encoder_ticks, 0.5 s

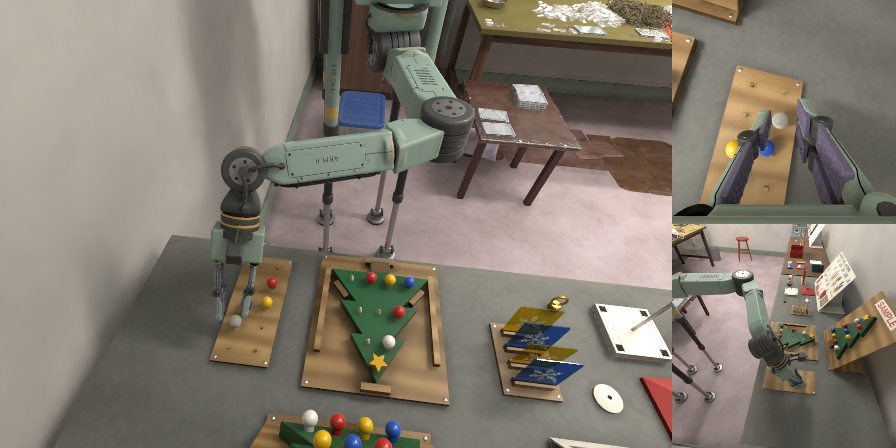R joints -10 90 91 91 121 75 -88, 813 -355 825, 54 -15 -83, 0 -98 18, 28. Torso joints 618. Camera 1128 -213 1392, -66 7 -74, 6 100 4
1929,3075,3088,3082,3427,2901,1045,28,618

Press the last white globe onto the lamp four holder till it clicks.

1928,3057,3105,3081,3447,2886,1037,28,618
